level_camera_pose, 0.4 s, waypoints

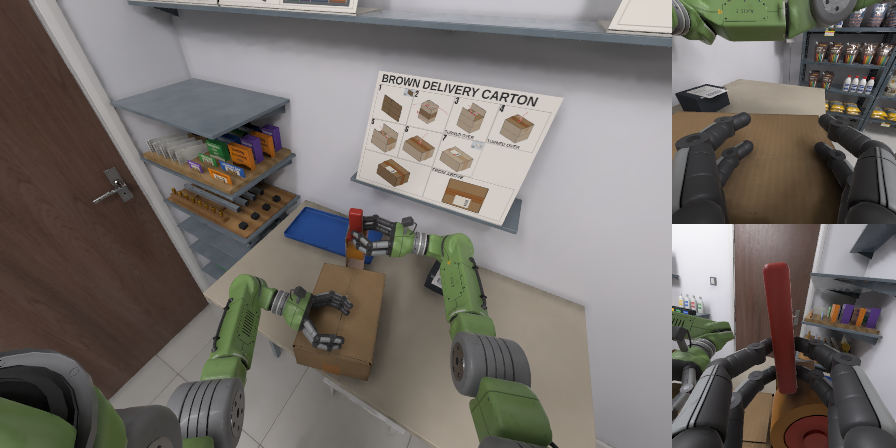R 59 522 528, -97 0 25, 25 -16 96, 15, tips 18 -15 147, 18 16 147, -18 18 146, -18 -13 145. L 15 649 328, 95 21 -25, -25 0 -97, 75, tips 19 46 147, 18 -45 146, -18 -45 147, -18 46 147. Base. Camera 789, 0 68 73, 100 0 0
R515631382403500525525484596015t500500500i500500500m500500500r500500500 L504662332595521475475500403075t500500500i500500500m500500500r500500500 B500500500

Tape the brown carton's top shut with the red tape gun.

R515627383403500525525497597000t501525487i500463478m500463479r500530484 L504664332594522475475500403075m500492500r500498501
